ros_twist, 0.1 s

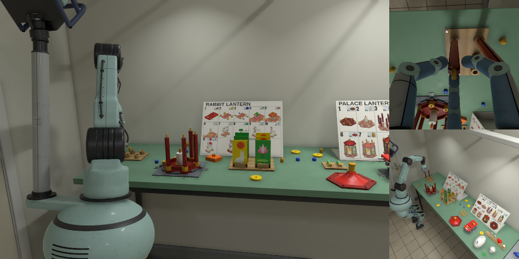R 471 252 955, 0 0 -100, 87 -50 0, 24, tips 0 -19 146, 19 11 146, -16 9 146. Base. Camera -892 -522 1274, 95 24 -21, 24 -97 -4

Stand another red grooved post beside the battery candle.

twist: {linear: {x: 0.000, y: -0.003, z: -0.008}, angular: {x: 0.00, y: 0.00, z: 0.00}}
gripper: {position: 0.015}
thumb: {thumb_x: 0.000, thumb_y: 0.018, thumb_z: 0.000}
index: {index_x: -0.011, index_y: -0.006, index_z: 0.000}
middle: {middle_x: 0.000, middle_y: 0.000, middle_z: 0.000}
cmd_vel: {linear: {x: 0.000, y: 0.000}, angular: {z: 0.00}}
